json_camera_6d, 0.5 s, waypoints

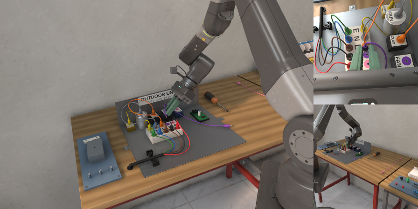R 45 27 952, -59 80 14, -30 -38 87, 11. Base. Camera 1333, -10 -88 -46
{"arm": {"position": [0.045, 0.027, 0.952], "rotation": [-0.749, -0.469, -0.469, -0.305, -0.384, 0.872], "gripper": 0.011}, "base": [0.000, 0.000, 0.000]}

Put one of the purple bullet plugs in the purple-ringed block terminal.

{"arm": {"position": [0.047, 0.048, 0.963], "rotation": [-0.728, -0.441, -0.524, -0.360, -0.404, 0.841], "gripper": 0.000}, "base": [0.000, 0.000, 0.000]}
